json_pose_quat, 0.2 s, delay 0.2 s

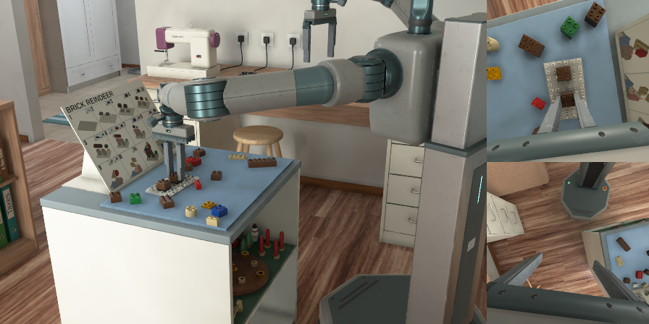R 506 -128 330, 0 0 -100, 0 100 0, 128. L 554 512 40, 0 0 -100, 96 29 0, 30. Camera -719 1439 685, 67 -65 -36, -70 -72 -2
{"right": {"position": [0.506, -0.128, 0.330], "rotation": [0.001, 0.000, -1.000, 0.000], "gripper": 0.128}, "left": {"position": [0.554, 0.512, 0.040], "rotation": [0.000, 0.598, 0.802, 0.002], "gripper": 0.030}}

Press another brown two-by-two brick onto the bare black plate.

{"right": {"position": [0.508, -0.127, 0.330], "rotation": [0.001, -0.001, -1.000, 0.000]}, "left": {"position": [0.555, 0.512, 0.038], "rotation": [0.000, 0.598, 0.802, 0.001], "gripper": 0.044}}
